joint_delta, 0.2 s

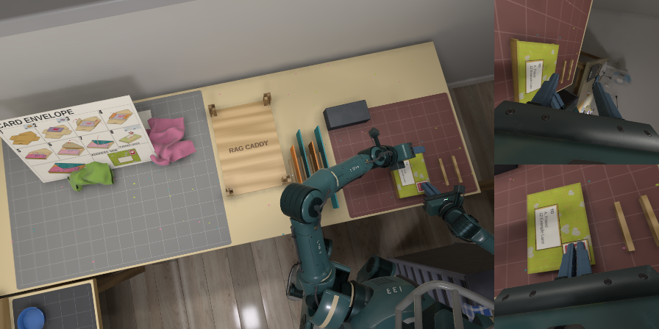R joints 69 41 -77 121 -135 68 50, 487 -60 836, 57 35 -74, 52 -85 0, 4. L joints 135 32 -147 105 28 12 -1, 544 67 959, 45 -72 -54, 28 -46 84, 60. Torso joints 263. Base. Camera 158 493 2092, 15 5 -99, 33 -95 0

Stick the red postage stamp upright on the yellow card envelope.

R508503506508515513500503 L501500500500500500500500 B500500500
